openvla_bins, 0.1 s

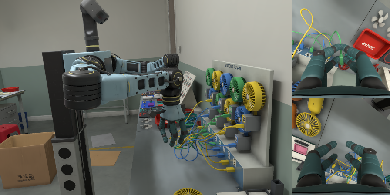R 95 151 797, 7 97 22, -47 -16 87, 20, tips 19 -18 131, 19 18 131, -19 18 131, -19 -18 131. L 146 15 1234, 6 98 21, -43 -17 89, 0, tips 19 2 130, 19 -7 131, -19 -10 131, -19 11 130. Base. Camera 1288, -7 -97 -22

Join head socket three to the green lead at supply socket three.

128 128 128 128 128 128 47 128 128 128 128 128 128 128 128 128 128 128 128 145 121 127 129 143 132 0 128 128 128 128 128 128 128 128 128 128 128 128 128 128 128
